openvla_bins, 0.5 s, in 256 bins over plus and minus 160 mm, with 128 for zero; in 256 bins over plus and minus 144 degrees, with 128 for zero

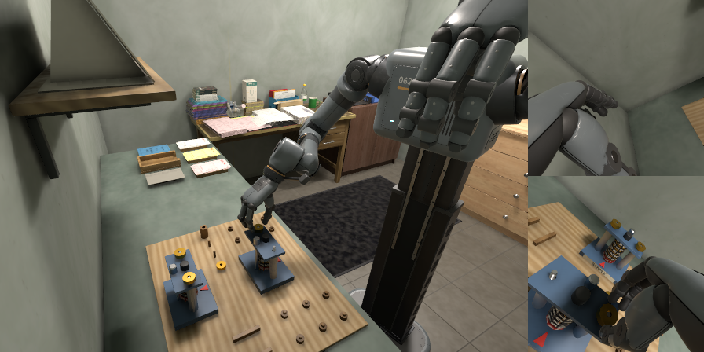R -17 137 836, -2 88 48, -85 24 -47, 30, tips 17 23 123, 26 70 125, 6 70 124, -13 40 66. L 191 -63 304, -1 88 48, 76 -31 58, 96, tips 17 13 122, 29 -106 123, 6 -107 125, -18 -107 121. Base. Camera 674, 1 -88 -48

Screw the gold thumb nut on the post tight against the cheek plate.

129 136 130 128 99 113 82 128 128 128 128 128 128 128 128 128 128 128 128 128 128 128 128 128 128 255 128 128 128 128 128 128 128 128 128 128 128 128 128 128 128
